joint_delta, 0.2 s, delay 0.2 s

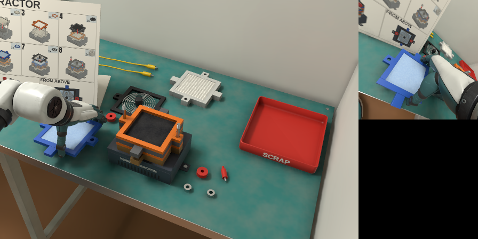R joints -9 10 108 7 -62 4, 398 -275 39, 0 0 -100, 100 -1 0, 96, tips 15 -17 120, 21 113 119, 4 113 121, -12 113 118, -28 108 100. Torso joints 451. Base. Camera -125 -735 733, 68 25 -69, 39 -92 6

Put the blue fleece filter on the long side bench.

R501495446505555491500t498524504i500483505m500490502r501492503l500500500 B500500500
